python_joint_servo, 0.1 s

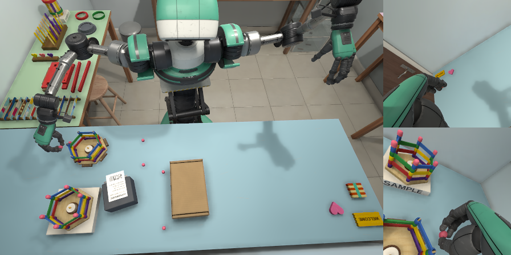R joints 103 124 -90 113 71 -60 30, 334 -624 119, 0 -1 -100, 80 -60 0, 6, tips 15 36 124, 24 59 125, 6 55 125, -10 42 56, -22 42 51. L joints 111 93 -45 105 96 -106 13, 359 458 400, 1 0 -100, -100 0 -1, 96, tips 15 12 123, 21 -106 124, 4 -106 125, -13 -107 122, -28 -104 102. Torso joints 193. Base. Camera 780 -130 912, -47 11 -88, 20 98 1
right.servo_j([1.804, 2.162, -1.571, 1.968, 1.247, -1.040, 0.530])
right.gripper.move(0.006)
right.move_thumb(0.015, 0.036, 0.124)
right.move_index(0.024, 0.059, 0.125)
right.move_middle(0.006, 0.055, 0.125)
right.move_ring(-0.010, 0.042, 0.056)
right.move_little(-0.022, 0.042, 0.051)
left.servo_j([1.935, 1.631, -0.786, 1.826, 1.680, -1.857, 0.224])
left.gripper.move(0.096)
left.move_thumb(0.015, 0.012, 0.123)
left.move_index(0.021, -0.106, 0.124)
left.move_middle(0.004, -0.106, 0.125)
left.move_ring(-0.013, -0.107, 0.122)
left.move_little(-0.028, -0.104, 0.102)
torso.move(0.193)
base.move(0.000, 0.000, 0.000)

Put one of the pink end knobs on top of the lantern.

right.servo_j([1.799, 2.241, -1.565, 2.035, 1.281, -1.036, 0.488])
right.gripper.move(0.000)
right.move_thumb(0.016, 0.043, 0.122)
right.move_index(0.023, 0.055, 0.124)
right.move_middle(0.006, 0.053, 0.124)
right.move_ring(-0.010, 0.043, 0.056)
right.move_little(-0.022, 0.042, 0.052)
left.servo_j([1.934, 1.628, -0.787, 1.826, 1.679, -1.856, 0.225])
